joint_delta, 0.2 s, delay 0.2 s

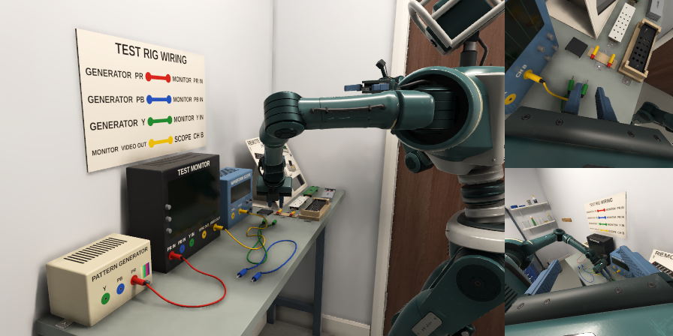R joints 35 29 16 125 -74 84 -15, 380 -169 466, 28 96 -7, 96 -28 0, 110. L joints 89 43 -119 95 95 -22 -12, 528 122 79, 33 -53 -78, -85 -52 0, 26. Torso joints 411. Base. Camera -154 1065 427, 63 -75 -19, -77 -64 1

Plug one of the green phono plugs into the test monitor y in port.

L364478620384655451198500 B500500500
